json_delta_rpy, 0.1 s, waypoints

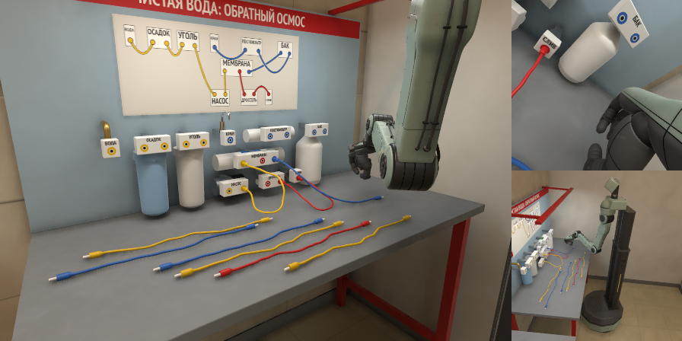R 392 -504 91, -4 -26 -97, 76 -63 14, 10, tips 22 36 128, 23 77 131, 8 52 90, -13 49 80. Base. Camera -41 609 396, 64 -73 -24, -76 -65 -1

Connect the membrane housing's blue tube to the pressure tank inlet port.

{"arm": {"position": {"x": -13.8, "y": -13.4, "z": 0.7}, "rotation": {"roll": -5.8, "pitch": 4.8, "yaw": 3.5}, "thumb": {"thumb_x": 0.0, "thumb_y": 0.1, "thumb_z": 0.0}, "index": {"index_x": -0.2, "index_y": -0.2, "index_z": 0.0}, "middle": {"middle_x": 0.0, "middle_y": 0.1, "middle_z": 0.2}, "ring": {"ring_x": 0.0, "ring_y": 0.0, "ring_z": -0.6}}}
